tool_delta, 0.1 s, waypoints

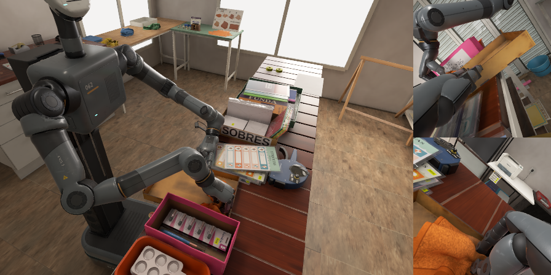R 83 689 479, 1 100 1, 95 -1 -32, 3, tips 18 33 123, 24 54 126, 6 51 126, -13 46 120. L 19 743 729, -5 94 -34, 21 34 92, 29, tips 58 -103 74, 33 -144 95, 6 -153 101, -22 -144 97. Base. Camera 1662, 3 63 78, 100 -4 0

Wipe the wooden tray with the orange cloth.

R500504505499500501497t502533485i498475488m500487493r500502500 L499507508496501499497t501501500i499506507m500500500r501508509 B500500500
